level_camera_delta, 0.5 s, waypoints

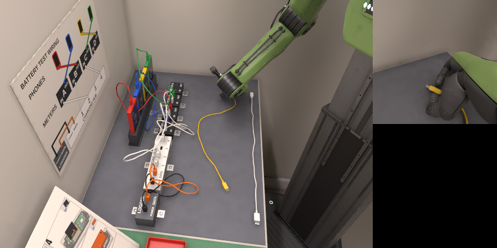R 168 811 937, -27 88 38, 81 -1 59, 9, tips 17 29 106, 18 64 108, 6 43 74, -10 40 66. Base. Camera 824, 0 73 69, 100 0 0

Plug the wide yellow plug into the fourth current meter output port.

R506507502491500518501t500500500i500500500m500500500r500500500 B500500500
